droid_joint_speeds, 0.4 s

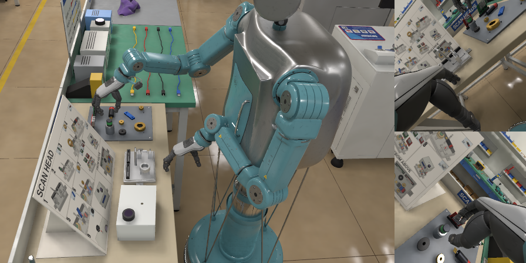R joints 29 26 -22 98 23 -75 18, 539 -240 907, -1 0 -100, 99 11 0, 38, tips 15 20 124, 24 73 125, 6 73 125. L joints 10 9 -69 111 -26 -90 66, 283 -16 815, -1 0 -100, -100 0 1, 96, tips 15 12 123, 21 -106 124, 4 -105 125. Torso joints 371. Base. Camera 478 917 1775, -19 -74 -64, -98 17 9

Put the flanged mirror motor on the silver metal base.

[-0.08, -0.09, -0.07, -0.14, -0.13, 0.20, 0.02, 0.60, 0.000, 0.000, 0.000, 0.000, 0.000, 0.000, 0.000, 0.000, 0.000, 0.00, 0.00, 0.00, 0.00, 0.00, 0.00, 0.00, 0.09, 0.000, 0.000, 0.000, 0.000, 0.000, 0.000, -0.002, 0.001, 0.001, 0.000, 0.000, 0.000, 0.000]
